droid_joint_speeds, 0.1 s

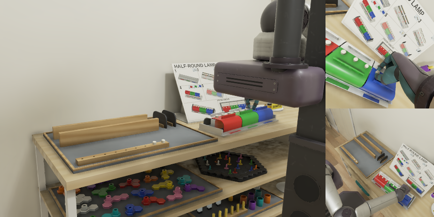R joints 93 89 64 81 -59 30 -38, 467 -397 77, 2 1 -100, 99 11 2, 1, tips 15 35 125, 16 58 125, 6 44 64, -10 41 58, -22 41 52. Torso joints 770. Base. Camera -440 708 369, 81 -54 -22, -55 -83 1

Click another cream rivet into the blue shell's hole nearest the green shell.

[0.00, 0.00, 0.00, 0.00, 0.00, 0.00, 0.00, 1.00, -0.010, -0.060, 0.010, -0.010, 0.030, 0.010, 0.000, 0.000, 0.000, 0.000, 0.000, 0.000, 0.000, 0.000, 0.000, 0.000, 0.000, 0.000, 0.00]
